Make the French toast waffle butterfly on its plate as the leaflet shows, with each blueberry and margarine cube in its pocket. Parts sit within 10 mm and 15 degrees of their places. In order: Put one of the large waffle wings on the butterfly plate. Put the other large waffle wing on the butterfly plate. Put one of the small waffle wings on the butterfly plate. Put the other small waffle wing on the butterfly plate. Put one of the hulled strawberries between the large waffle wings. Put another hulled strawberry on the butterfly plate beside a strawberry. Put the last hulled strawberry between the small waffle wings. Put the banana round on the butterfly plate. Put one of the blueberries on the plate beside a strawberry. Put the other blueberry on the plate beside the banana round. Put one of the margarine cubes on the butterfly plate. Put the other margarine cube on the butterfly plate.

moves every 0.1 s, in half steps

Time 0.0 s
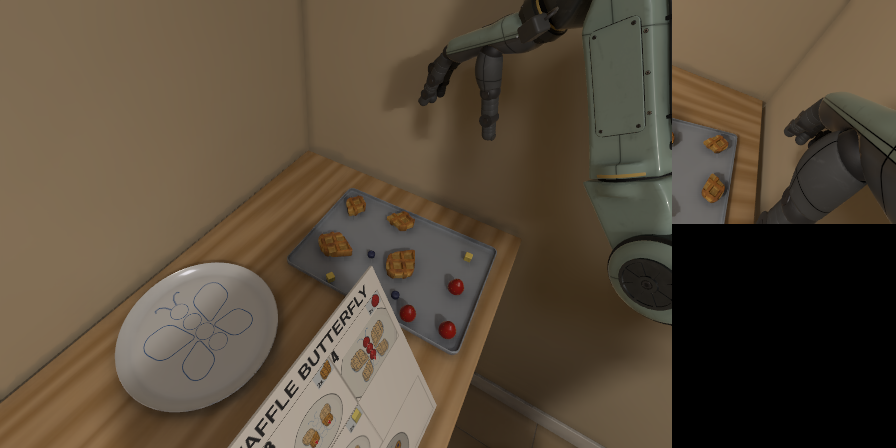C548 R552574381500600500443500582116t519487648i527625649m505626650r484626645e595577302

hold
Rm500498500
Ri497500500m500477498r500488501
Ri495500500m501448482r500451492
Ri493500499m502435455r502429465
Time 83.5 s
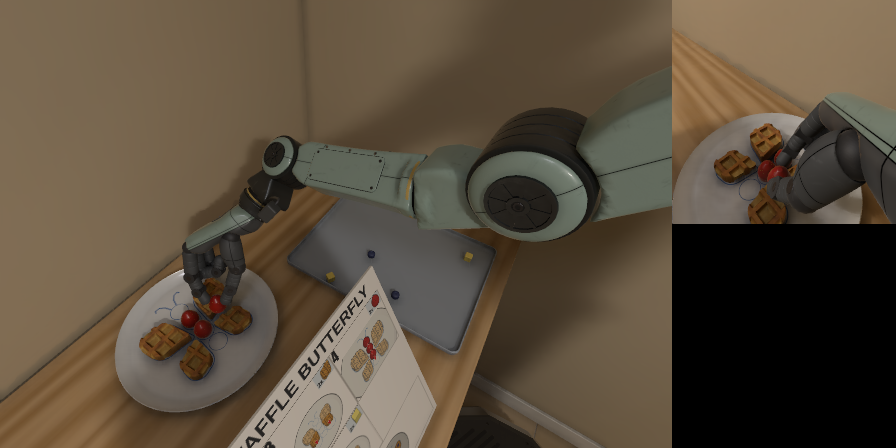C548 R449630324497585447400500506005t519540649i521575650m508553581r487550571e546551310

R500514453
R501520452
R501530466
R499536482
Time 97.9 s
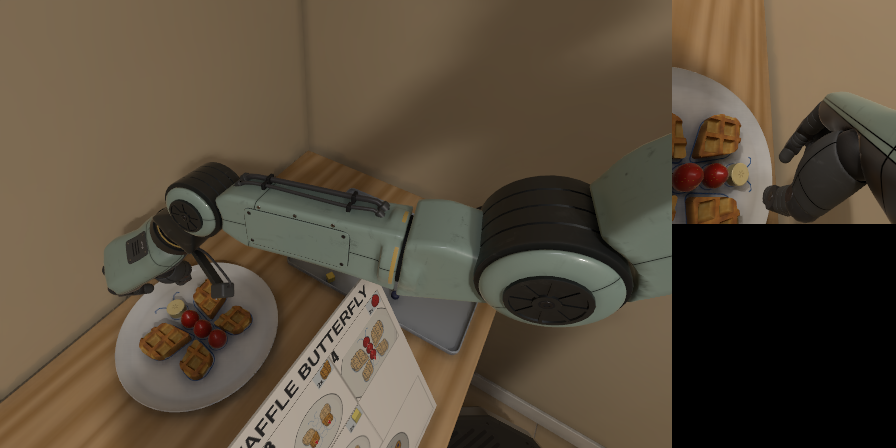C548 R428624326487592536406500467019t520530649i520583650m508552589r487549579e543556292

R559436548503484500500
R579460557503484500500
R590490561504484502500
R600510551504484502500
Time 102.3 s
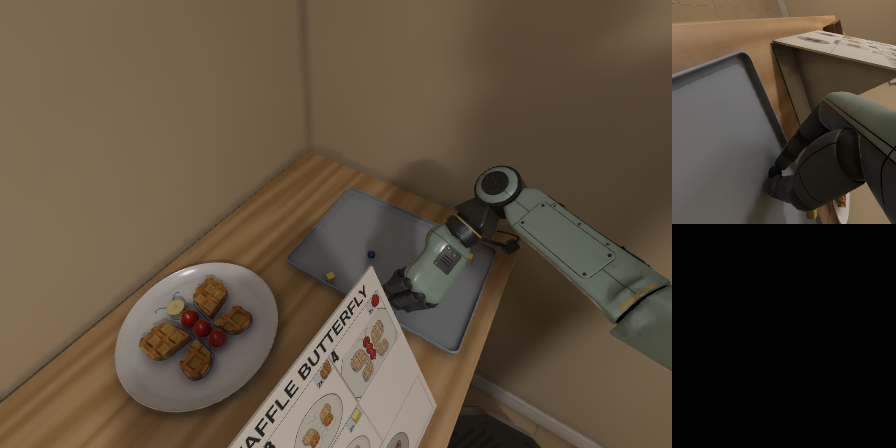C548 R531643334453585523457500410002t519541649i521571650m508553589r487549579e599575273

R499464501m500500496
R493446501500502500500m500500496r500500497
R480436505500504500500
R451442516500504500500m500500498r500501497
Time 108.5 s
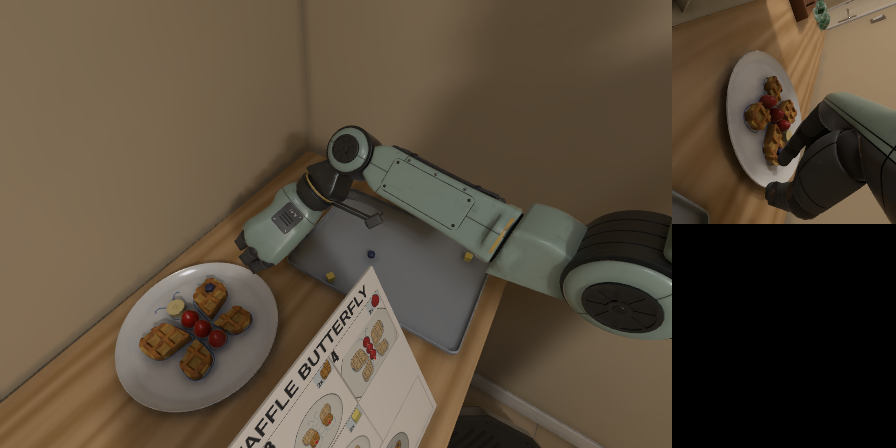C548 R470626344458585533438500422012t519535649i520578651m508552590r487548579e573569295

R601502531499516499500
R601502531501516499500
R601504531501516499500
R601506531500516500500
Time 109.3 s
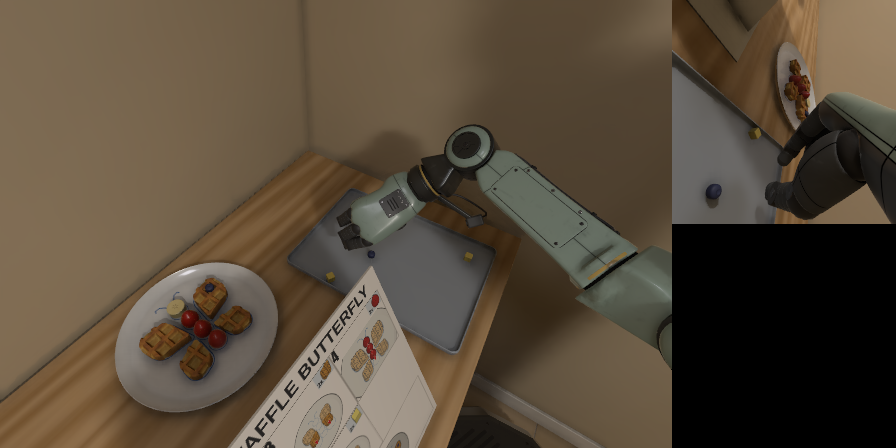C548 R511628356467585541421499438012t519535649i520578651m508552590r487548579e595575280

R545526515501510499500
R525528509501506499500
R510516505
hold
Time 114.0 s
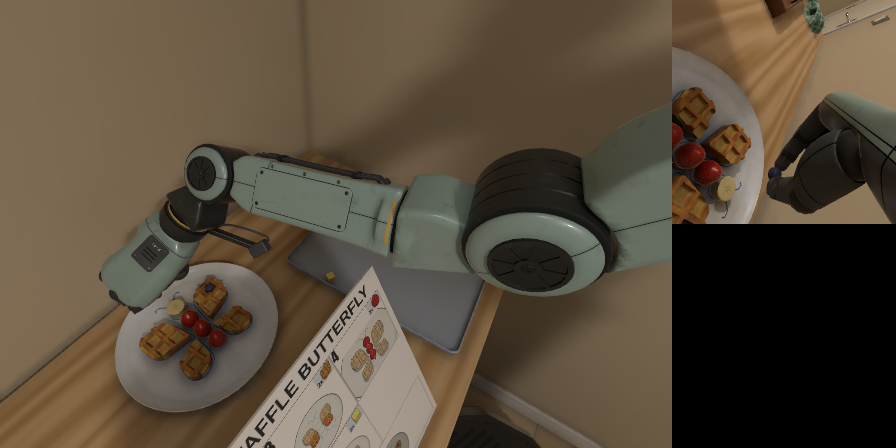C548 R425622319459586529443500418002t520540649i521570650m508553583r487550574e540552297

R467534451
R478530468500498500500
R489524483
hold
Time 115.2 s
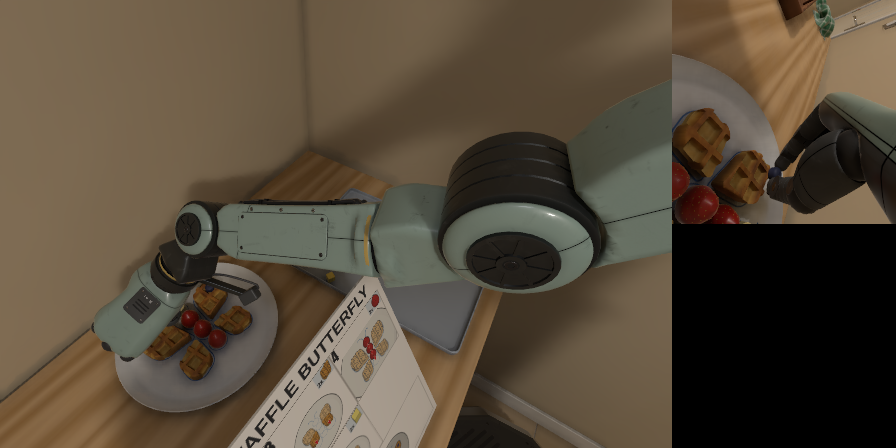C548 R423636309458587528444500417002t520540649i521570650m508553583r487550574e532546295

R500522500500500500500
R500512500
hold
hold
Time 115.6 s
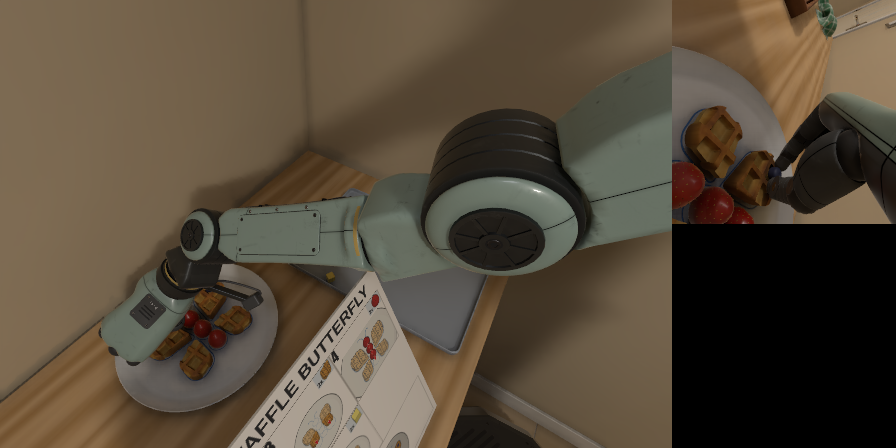C548 R423639309458587528444500417002t520540649i521570650m508553583r487550574e530543296

hold
Rt501504499i500497499r500500499
Rt500501500i500499500r500500499
Rt500499500i500501500r500500501
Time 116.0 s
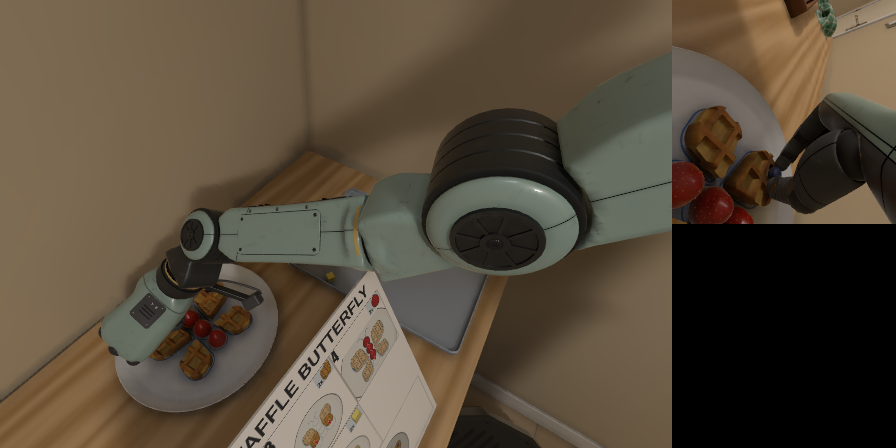C548 R423639309458587528444500417002t520540649i521570650m508553583r487550573e530543296

R500498500r500500501
Rt500499500i500501500
Rt500499500i500501500
Rt500497500i499503500
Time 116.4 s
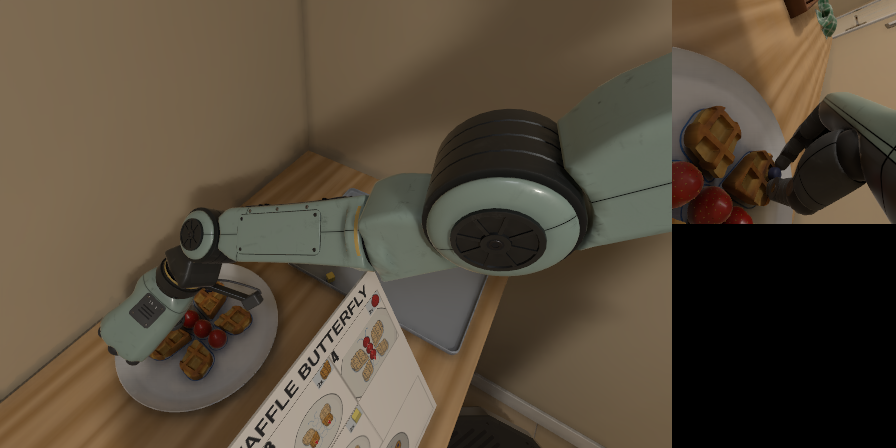C548 R423639309458587528444500417005t519539649i521571651m508553583r487550574e530543296

Rt500495500i499506500m500500502r500500501
Rm500500503r500499503
Rt500499500r500499504
Rm500500503r500499504
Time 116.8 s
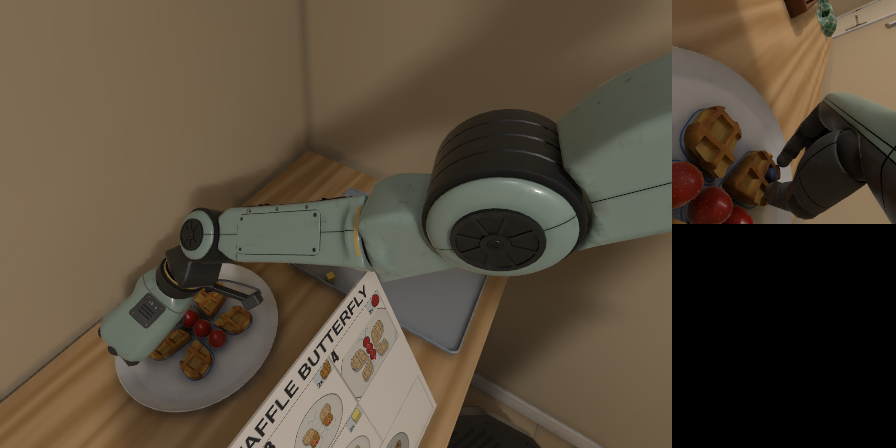C548 R423639309458587528444500417012t519534649i521577651m508553586r487549577e530543296

Rm500500503
hold
Rm500500502r500500501
R500496500
R500482500m500500501
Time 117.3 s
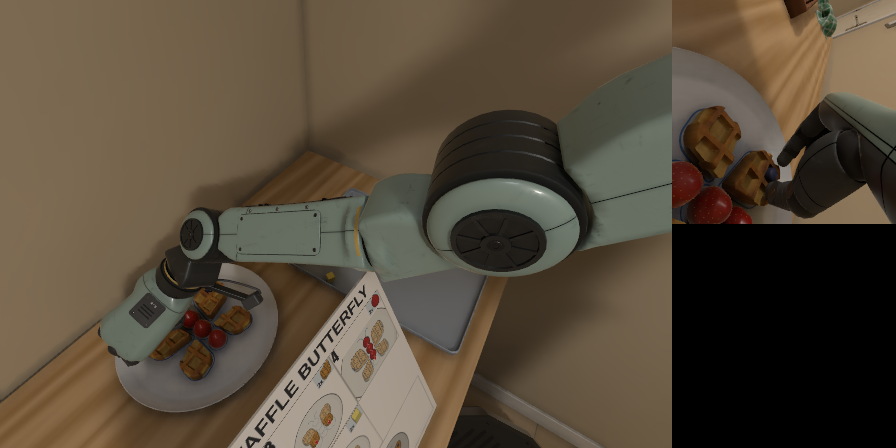C548 R423638309458587528444500417011t519535649i520578651m508552589r487548580e530544296

R501466499
R504452502
R506442503499500499500
R517442512497502497500
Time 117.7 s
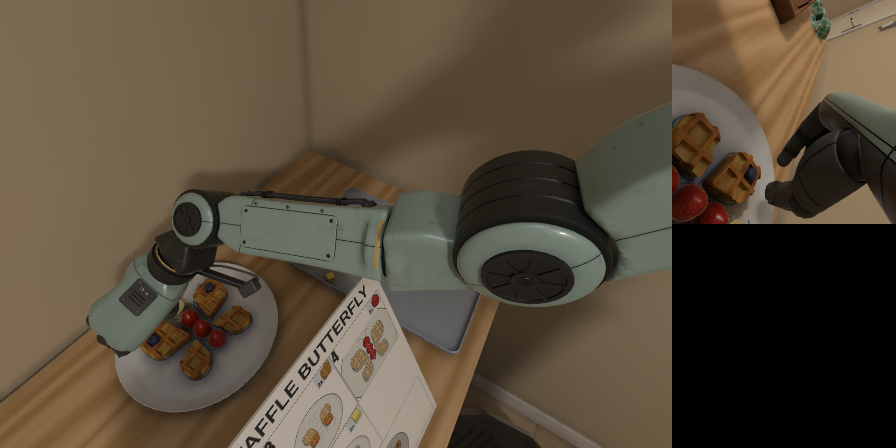C548 R423628309459587527444500417011t519535649i520578651m508552589r487548580e538551294

R532448525499506496500
R544452532497508494500
R560460543496510496500
R578472556495514494500
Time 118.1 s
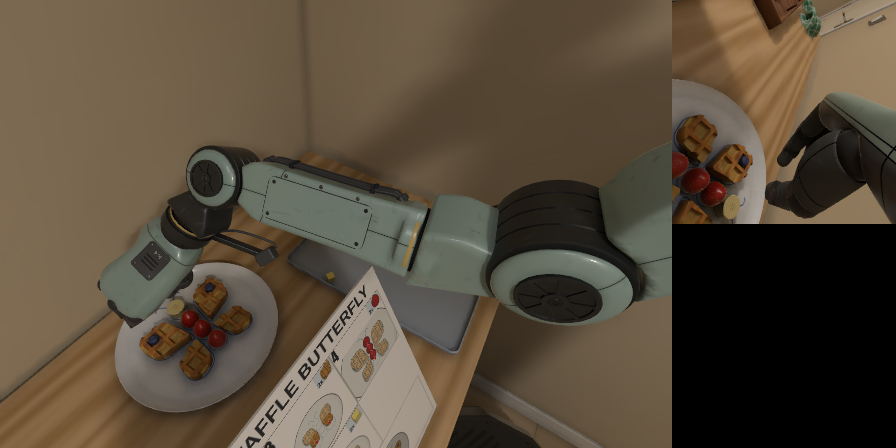C548 R433617316463589528440500420011t519535649i520578651m508552589r487548580e548559293

R593486561493516493500
R597496559495518491500
R599504555496518493500
R603506551495518494500
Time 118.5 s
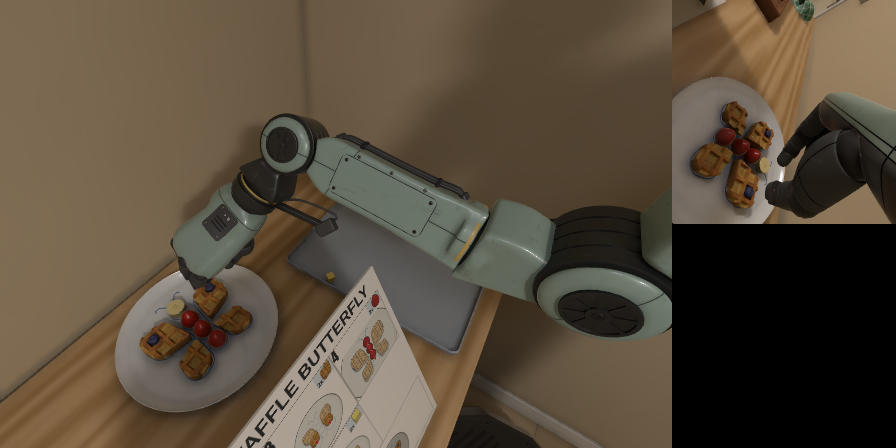C548 R455615329470591528430499429011t519535649i520578651m508552589r487548580e563566293

R605508547493518493500
R605510544495518491500
R606510540495520491500
R608512538493520493500
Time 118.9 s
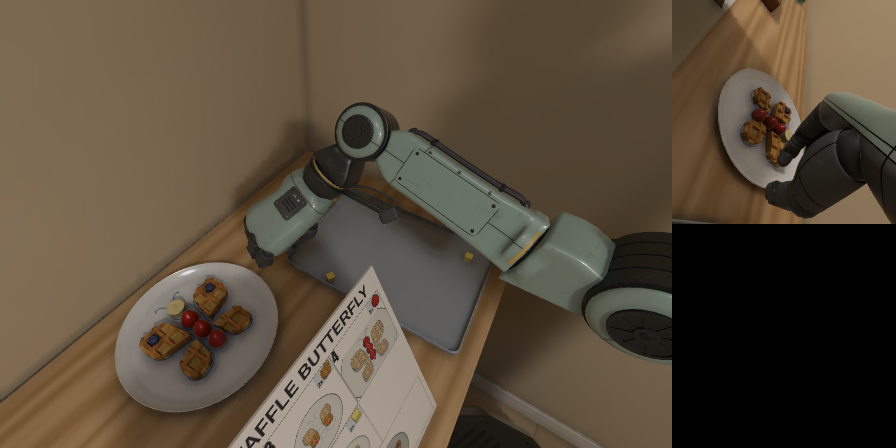C548 R479617338479594527420499440011t519535649i520578651m508552589r487548580e578571290

R609512537493520493500
R608512536493522493500
R608514536493524496500
R609514534493524496500
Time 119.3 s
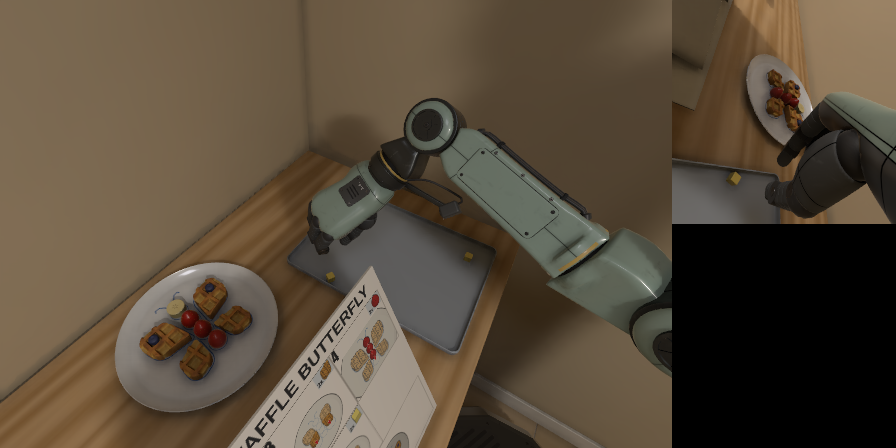C548 R503619346486596525411499454011t519535649i520578651m508552589r487548580e589574284

R609514531492524494500
R609514531492526494500
R609514531493528496500
R609516531493530496500
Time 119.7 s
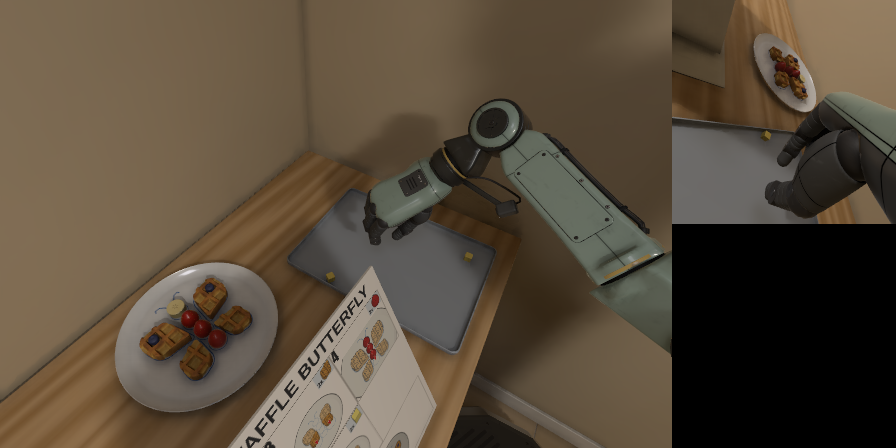C548 R528622353492598521404498472011t519535649i520578651m508552589r487548580e597575277

R609516531493532496500
R609516531493532496500
R607518531493532496500
R604520531492532497500
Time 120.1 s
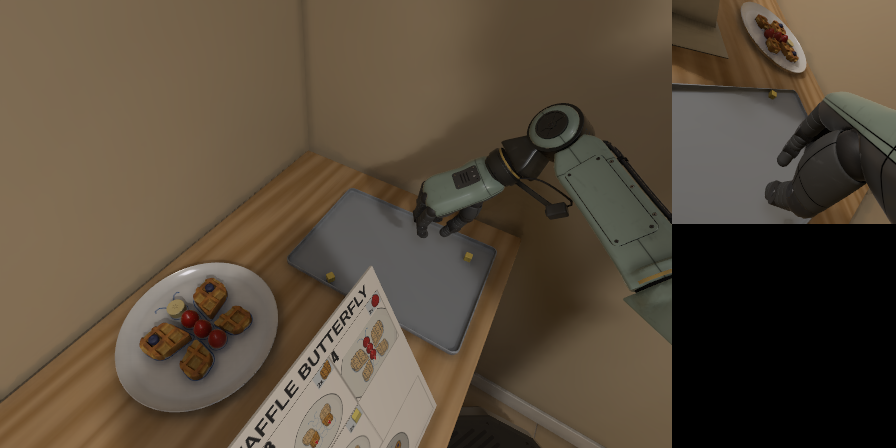C548 R553625359498599516400499496011t519535649i520578651m508552589r487548580e599575272

R593520528492530497500
R577520523494526497500
R558520517497518497500
R538522511497512497500
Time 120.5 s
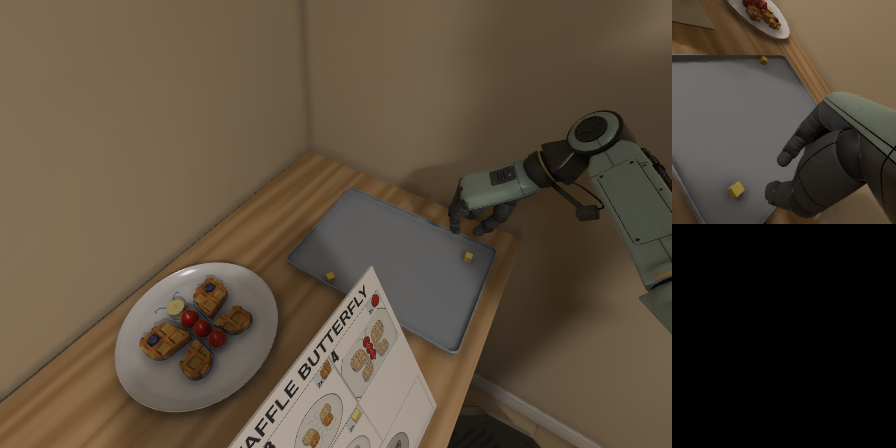C548 R570630364501599511401499515011t519535649i520578651m508552589r487548580e599575272

R520518506499506499500
hold
hold
hold
hold
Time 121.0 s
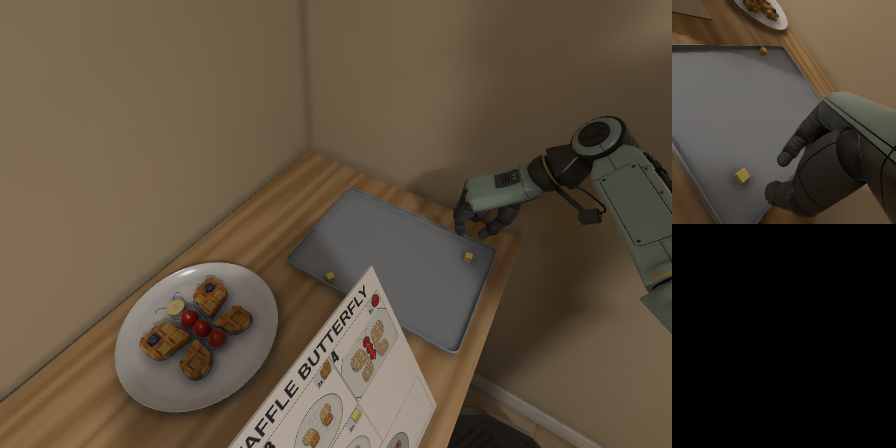C548 R573632364502599510402500518011t519535649i520578651m508552589r487548580e599575272

R500506489497508500500
R499514479496518501500
R501524475494522503500
R502530476494524503500
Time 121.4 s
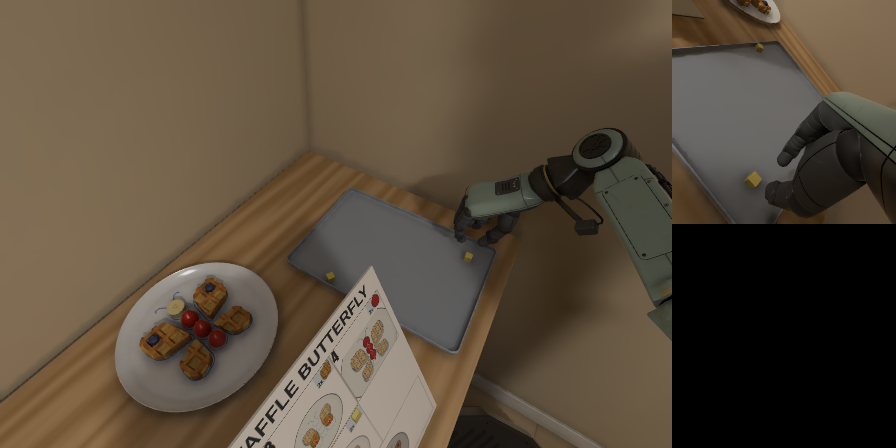C548 R572634361502600508404500526011t519535649i520578651m508552589r487548580e599575267

R500532486496518501500
R499532496499508499500
R499528499
R500520500
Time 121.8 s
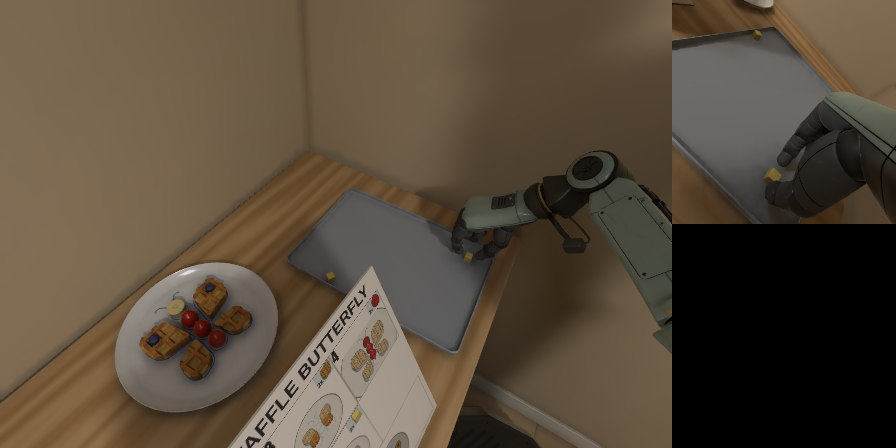C548 R573642358502600505407501537011t519535649i520578651m508552589r487548580e599575264

hold
hold
hold
hold
Rt500503500i501496500
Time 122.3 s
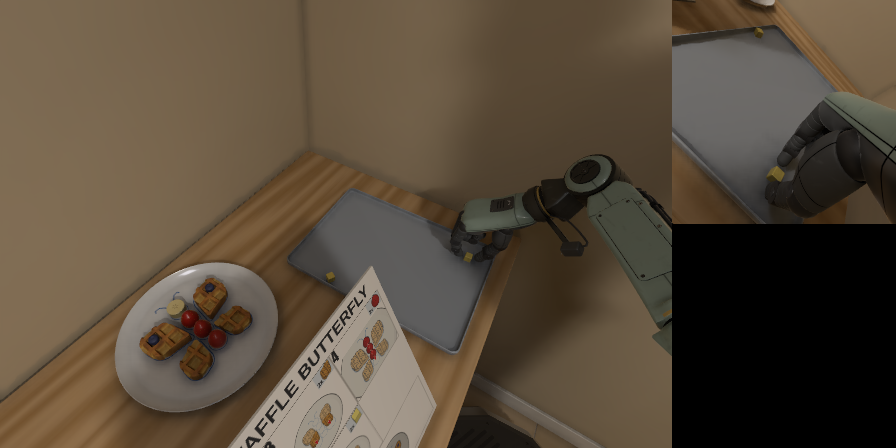C548 R573643358502600505407500537011t519535649i520578651m508552589r487548580e599575264

Rt500506500i501493500
Ri501493500
Rt500506500i501493500
Rt500501499i500497499
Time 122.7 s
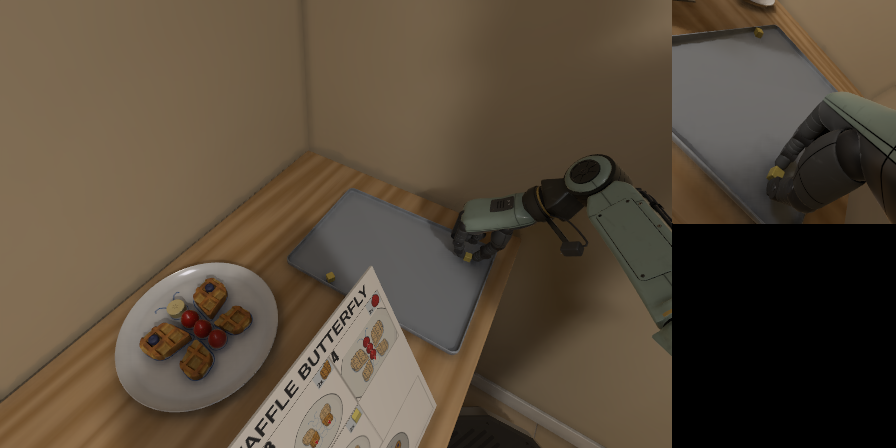C548 R573643358502600505407500536004t519540649i521572651m508552589r487548580e599575264

Rt501504498i501494498m500500498r500500498
R500498500m500500496r500500497
R500482500t501507499i501494499r500500496
R497462500t500506499m500500496r500500497
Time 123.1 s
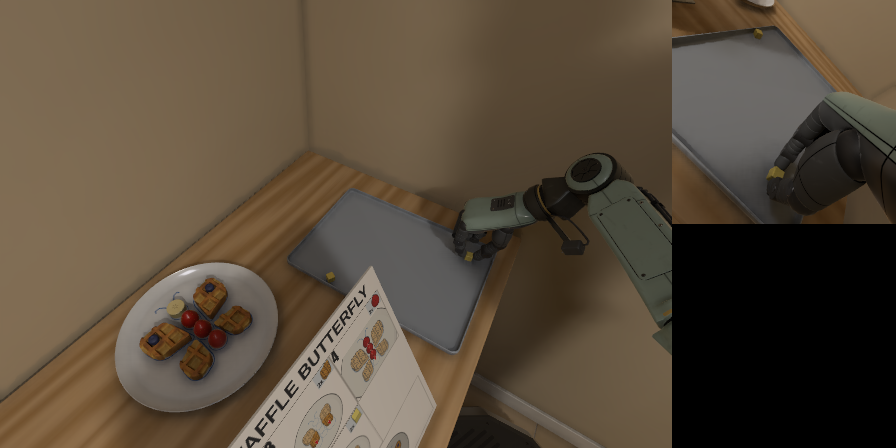C548 R573641358502600505407500537003t519540648i522570651m508553586r487548577e599575264

R486446497500494500500m500500497r500501497
R469438493500486500500
R437446488500474500500
R406460482499464501500
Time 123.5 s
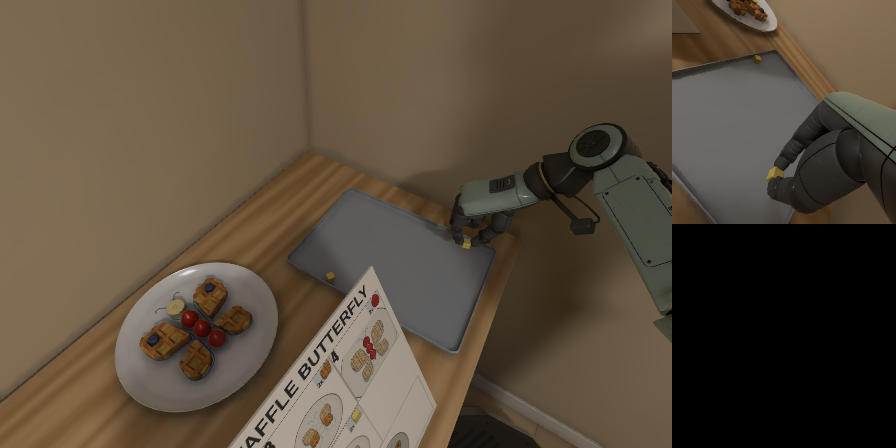C548 R565629357502600506403500526002t519540649i522570651m508553583r487549574e600575265

R389474478499460501500
R383484478501458501500
R382490477500458503500t502505499m500500499r500500499
R382494477500460503500
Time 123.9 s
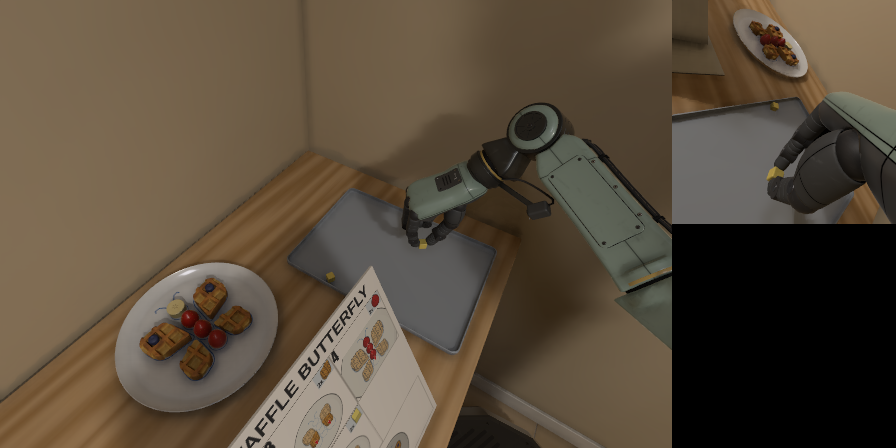C548 R539624352501600507400501495002t519540649i522570651m508553583r487549574e598575275

R382496474500462503500
R383498470500464503500
R385498466500464503500
R386498461500464503500
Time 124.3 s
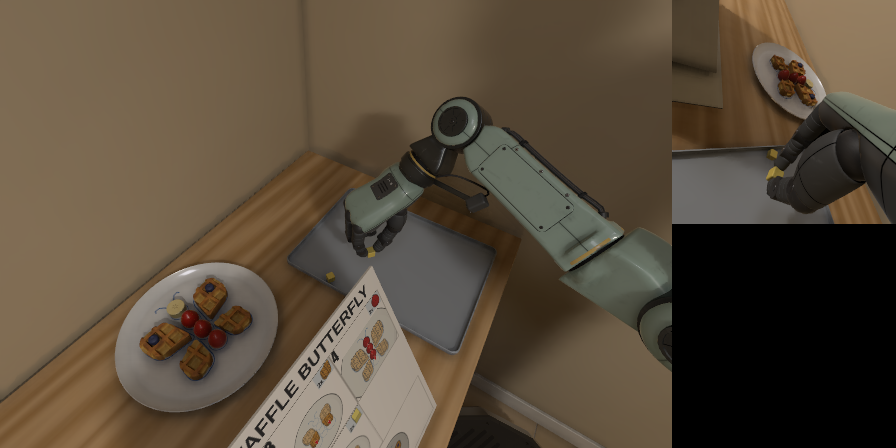C548 R517624347499600507405501470003t519540649i522570651m508553582r487549573e589574286

R387500459500466503500
R388500454500468503500
R391500449498468504500
R393500445498468504500
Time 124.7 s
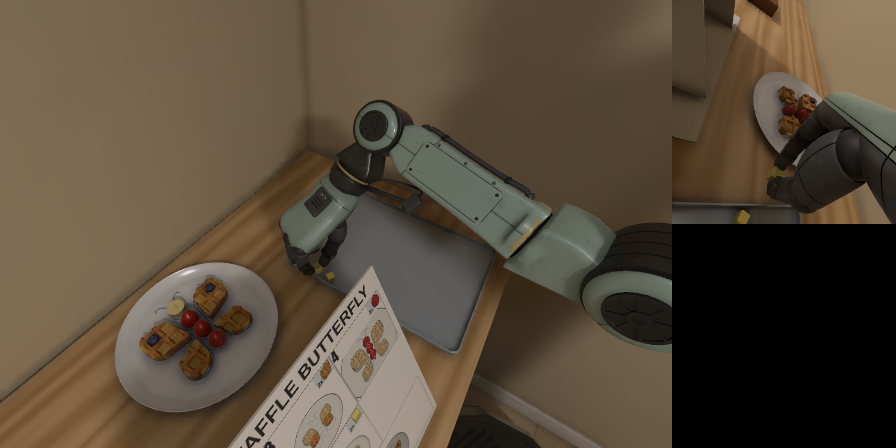C548 R492624337497600507416501446003t519540649i522570651m508553582r487549573e575570294

R394502440501470504500
R394502438501472504500
R399504436500472503500
R400504435500472503500
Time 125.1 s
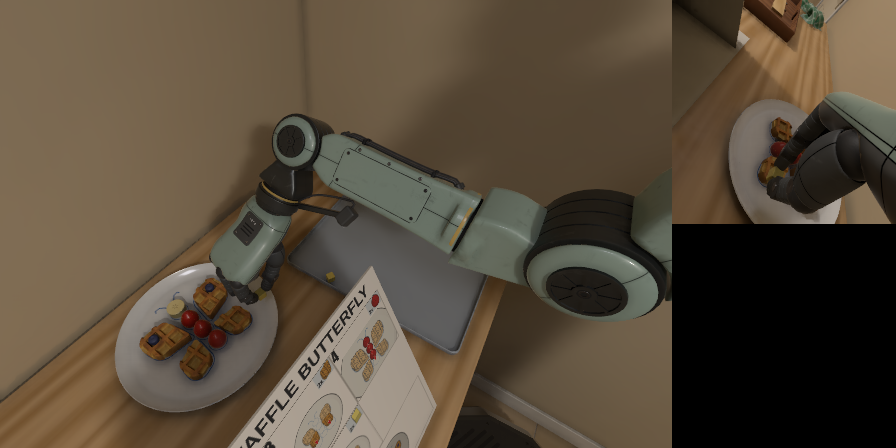C548 R465624322494600506432501427003t519540649i522570651m508553582r487549573e558562298

R408504438500474503500
R415504442500478503500
R426504451500482503500
R439506459500484503500
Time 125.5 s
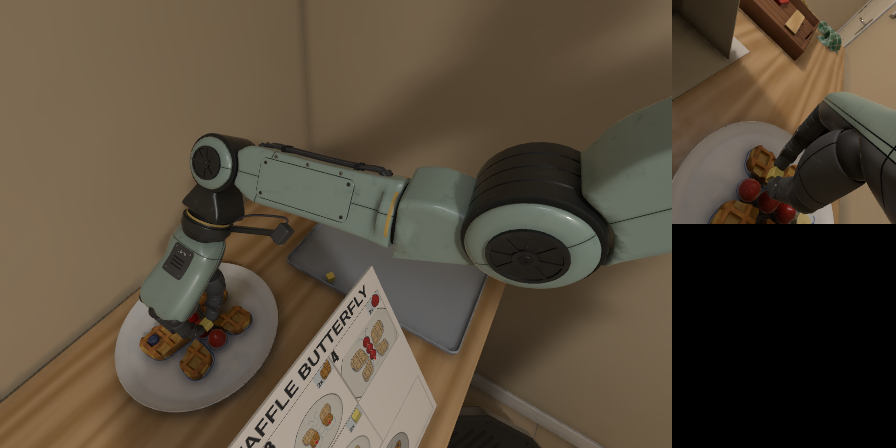C548 R446626309493600506446501416003t519540649i522570651m508553582r487549573e539551299

R450508467500488503500
R461512476500492503500
R474512484500494503500
hold
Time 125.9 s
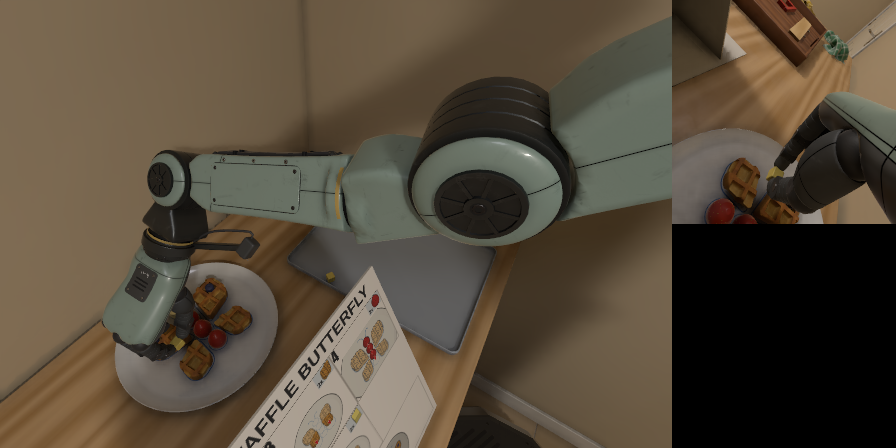C548 R437628303491599505453500412003t519540649i522570651m508553582r487549573e526538300

R499502499
hold
hold
R513510493
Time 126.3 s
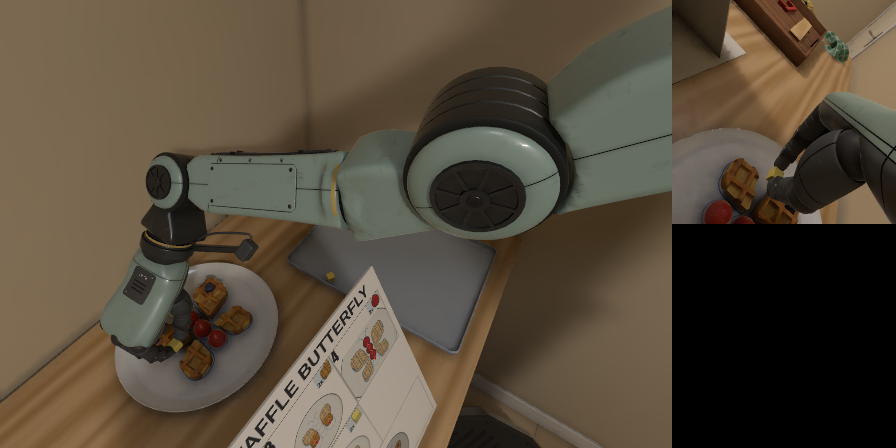C548 R437628303491599505453500412003t519540649i522570651m508553582r487549573e526538300

R526520487500498500500
R527532485501498501500
R517538489
R509536495
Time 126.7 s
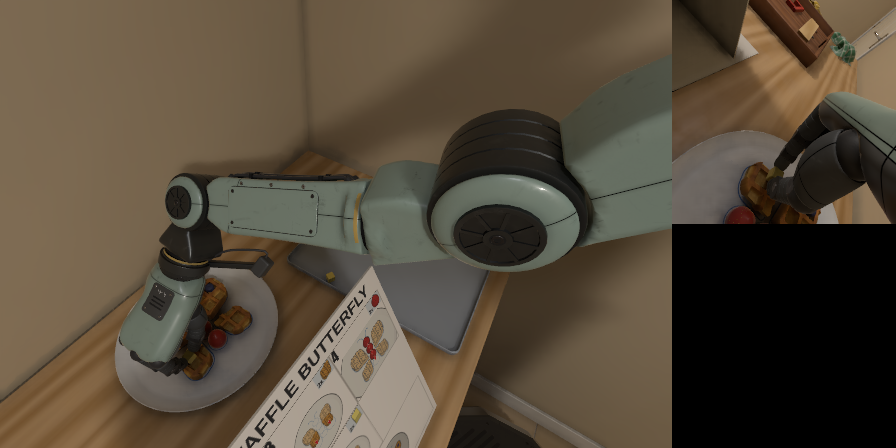C548 R442635300490599506453500412003t519540649i522570651m508553582r487549573e531544298

R500524500
R500512500
hold
hold
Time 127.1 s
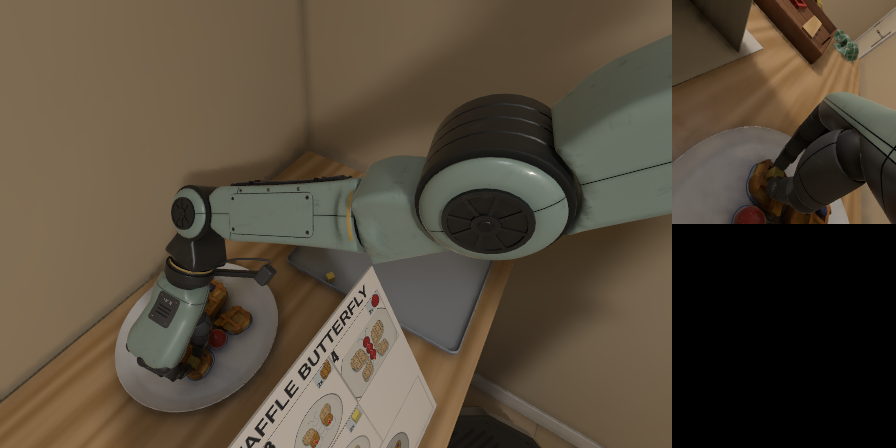C548 R442638300490599505453500412003t519540649i522570651m508553582r487549573e529542299

hold
hold
R499502501
Rt501503499i500497499
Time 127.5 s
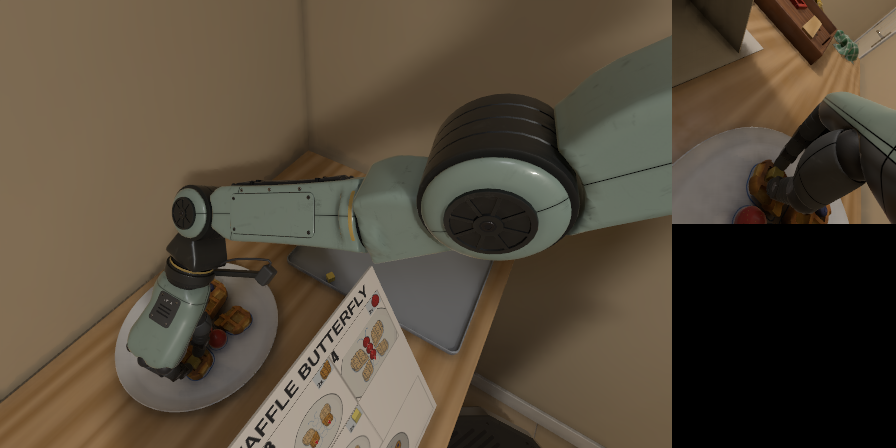C548 R442638300490599505453500412003t519540649i522570651m508553582r487549573e529542299

R500498500t499500500i500499500
Rt500499500i500501500
Ri500501500
Rt501499500i500501500
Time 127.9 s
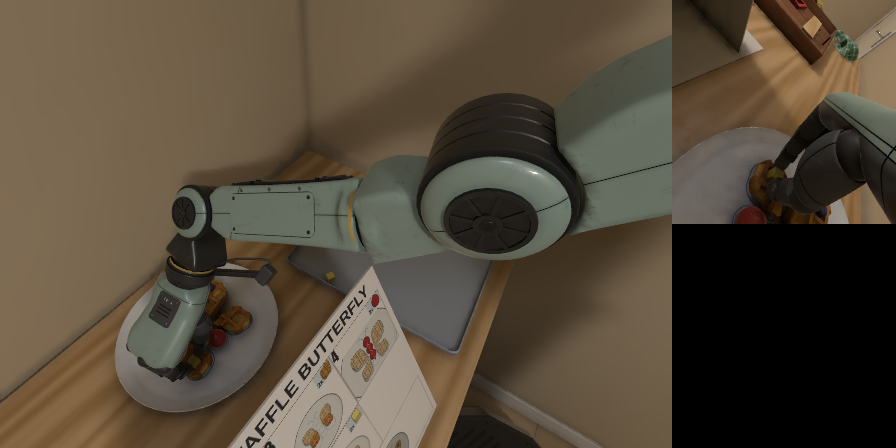C548 R442638300490599505453500412005t519538649i522571651m508553582r487549573e529542299

Rt501499500i500502500
Rt500495500i499505500
Rt500493500i499508499m500500503r500499503
Rt500495500i499506499m500499504r500499505
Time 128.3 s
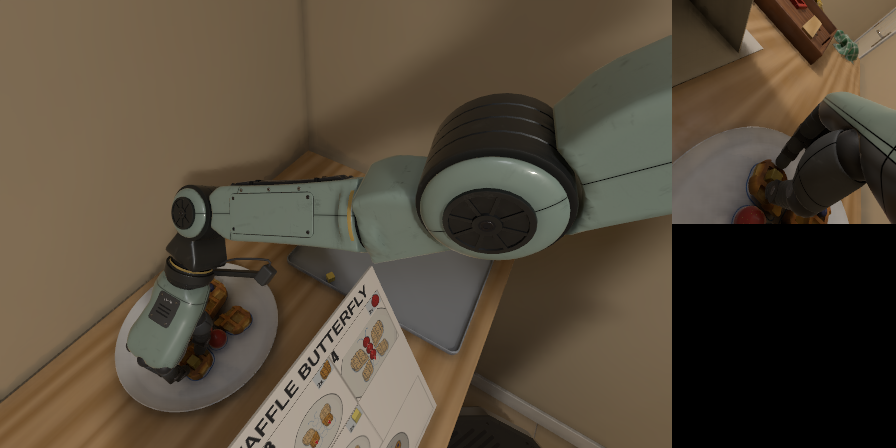C548 R442638300490599505453500412009t519536649i521574651m508553582r487549573e529542299

Rt500499499m500500506r500499505
Rt500502500m500500503
Rm500500503r500500502
Rt500501500
Ri500499500
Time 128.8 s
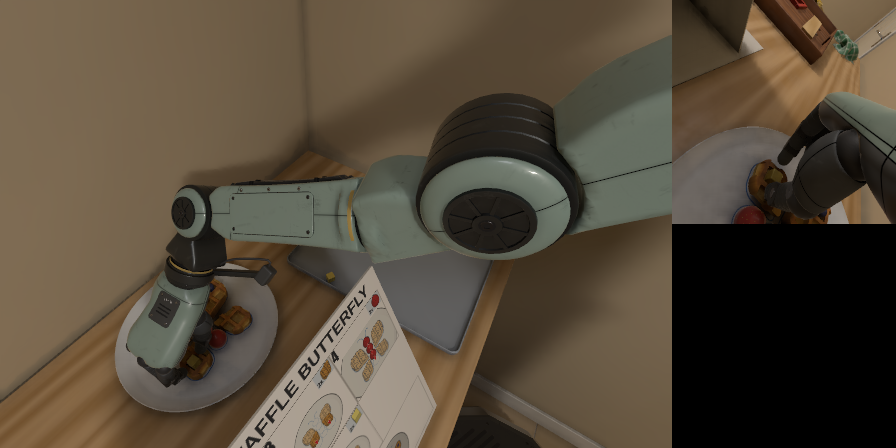C548 R442638300490599505453500412013t519534649i521579650m508552589r487548579e529542299

R500490500
R500474500
R504460507499504499500
R511452517496514496500
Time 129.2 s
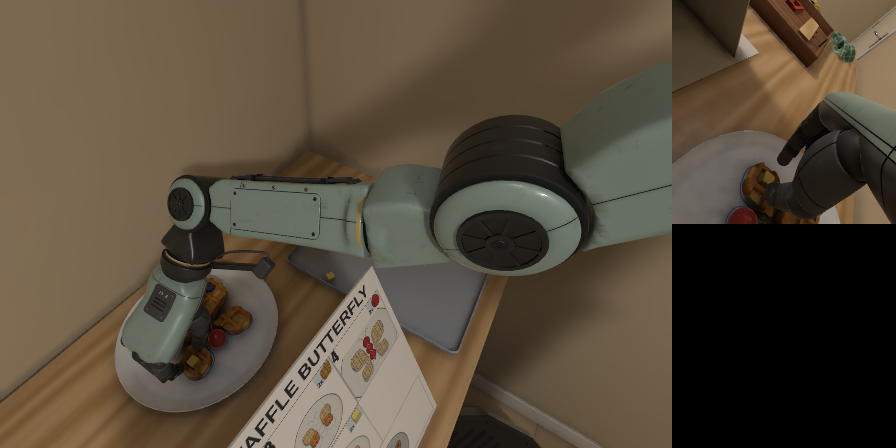C548 R442634300490599505453500412012t519534649i521578650m508552589r487548579e533546297

R520454536495526491500
R531464559492538488500
R538472575488546487500
R541478585488550487500
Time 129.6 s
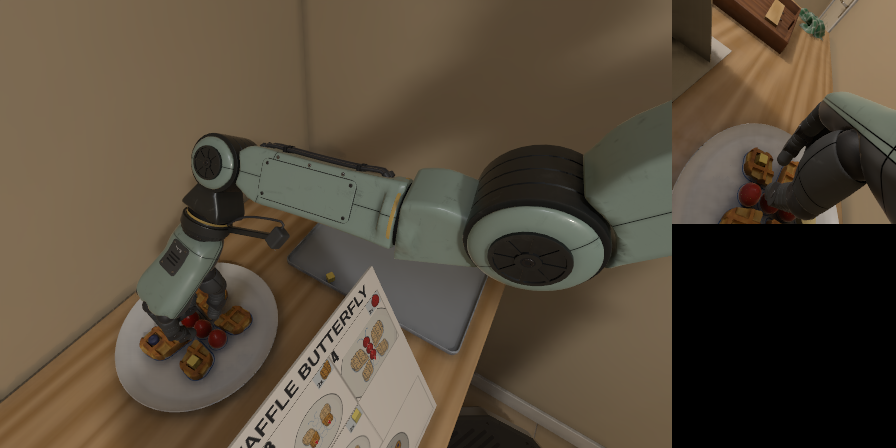C548 R449624312498600500431499428012t519534649i521578650m508552589r487548579e543553300

R546482586486552488500
R551486583485552490500
R557488578485552490500
R564494574485552492500
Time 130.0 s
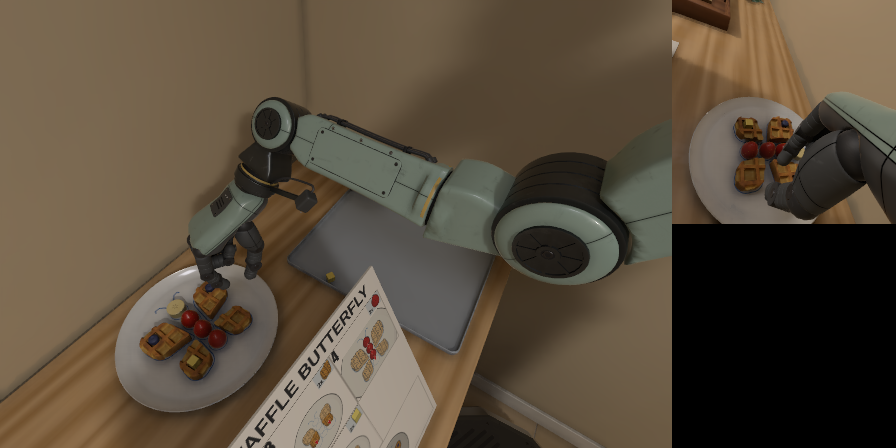C548 R460620330504599488408499462012t519534649i521578650m508552589r487548579e554558304

R572502567485552495500
R579508560483550497500
R585512552483550497500
R588516544483552500500
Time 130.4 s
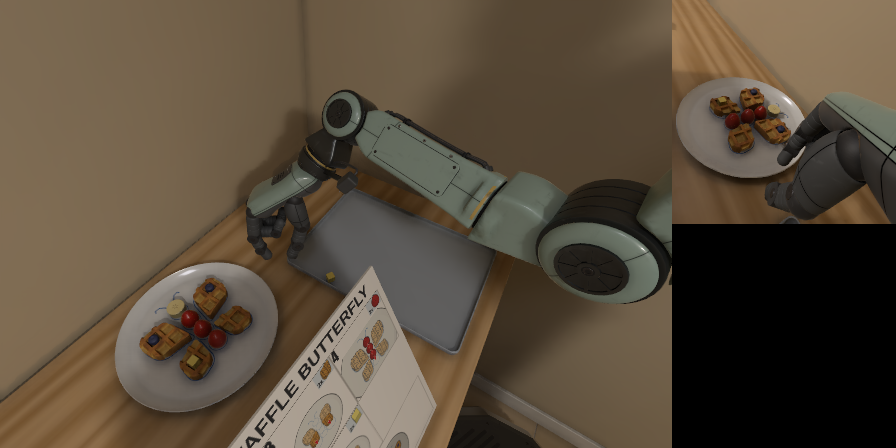C548 R477621343499596474400499501012t519534649i521578650m508552589r487548579e569566302

R588522538484550501500
R587526534484548501500
R578528530486544502500
R564530524489538503500
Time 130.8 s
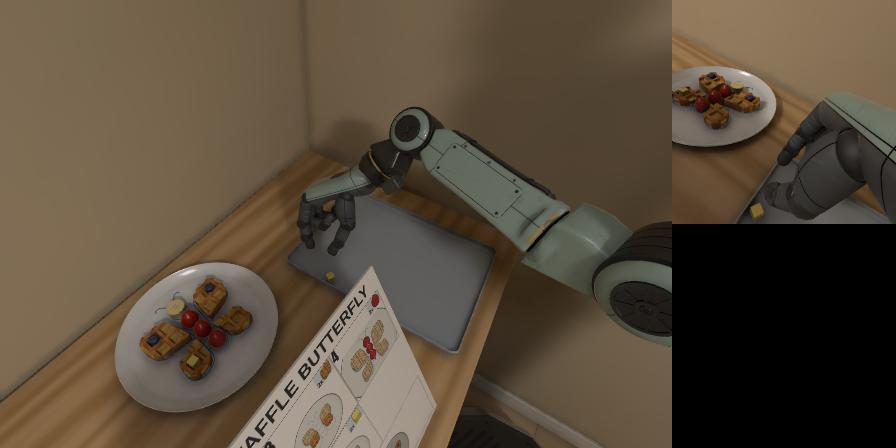C548 R496626351485592465407500538012t519534649i521578650m508552589r487548579e584571294

R546532517491530503500
R528534509494522503500
R515528505497514503500
hold
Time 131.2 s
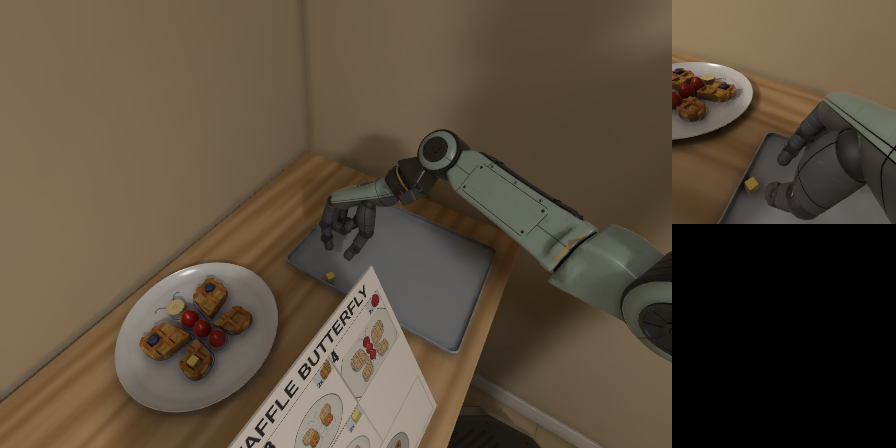C548 R503633353476590463416500554012t519534649i521578650m508552589r487548579e589573289

R500502500500500500500
hold
hold
hold
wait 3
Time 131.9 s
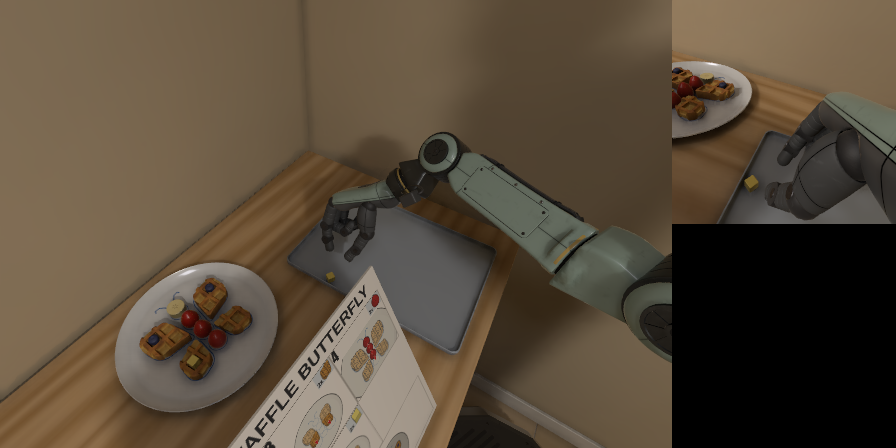C548 R503633353476590463416500554012t519534649i521578650m508552589r487548579e589573289

R495504489500510500500t500501500i500498500
R489508477499522501500t500505499i500494499m500501499r500500499
R490516469499530501500t500501500i500499500m500501500r500500501
R487522469499532501500
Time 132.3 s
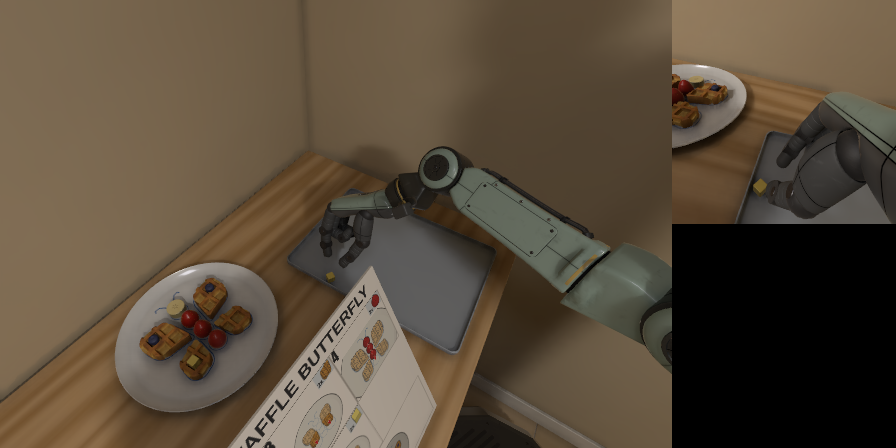C548 R501635349471589466425500566008t519537648i521575650m508553589r487548579e592574282

R491530476499528501500r500500501
R496534487500522500500
R499532496500512500500
R500524500
